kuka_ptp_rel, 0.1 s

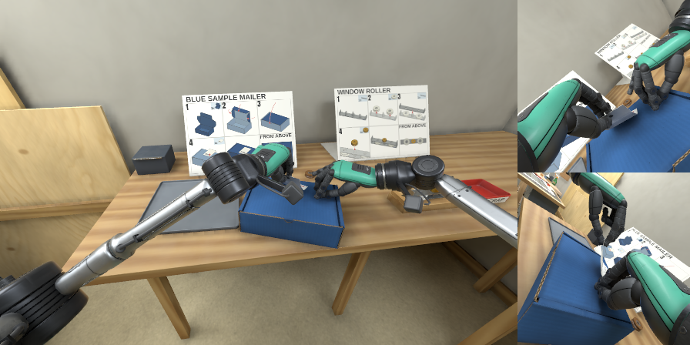R joints 60 49 -47 88 117 -51 -57, 583 -114 86, 20 49 -85, 29 80 53, 0, tips 14 47 122, 22 51 126, 4 51 126, -12 47 122, -28 90 109. L joints 58 30 -50 115 18 -60 41, 580 -17 144, 50 -25 -83, -74 36 -56, 0, tips 15 -40 124, 24 -51 125, 6 -51 125, -10 -42 56, -22 -42 51. Torso joints 221. Base. Head 5 24. Camera 159 9 422, 84 8 -54, 9 -100 -1

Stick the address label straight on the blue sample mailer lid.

R: PTP_REL {A1 0.00, A2 0.02, A3 0.00, A4 0.05, A5 -0.02, A6 0.02, A7 0.03}
L: PTP_REL {A1 0.59, A2 -0.33, A3 0.07, A4 -0.52, A5 0.70, A6 -0.35, A7 -0.33}
